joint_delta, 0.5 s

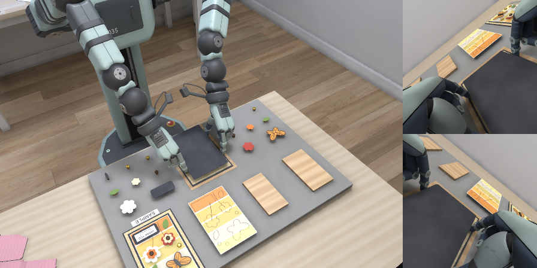R joints 127 -11 4 86 -7 -1 20, 628 -62 836, -1 25 -97, 100 0 -1, 47, tips 12 -1 105, 12 82 106, 5 37 61, -8 34 54. L joints 116 13 41 84 27 3 -9, 628 57 835, -1 -26 -97, -100 0 1, 48, tips 16 2 104, 13 -81 105, 5 -36 63, -9 -34 55. Torso joints 629. Base. Camera 1149 -252 1516, -61 31 -73, 50 86 -5

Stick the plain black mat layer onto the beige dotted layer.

R497507494504495505492500t501499500i500500500m500500501r500500501 L500509494506494503494502t500501501i501499501m500500500r500500500 B500500500
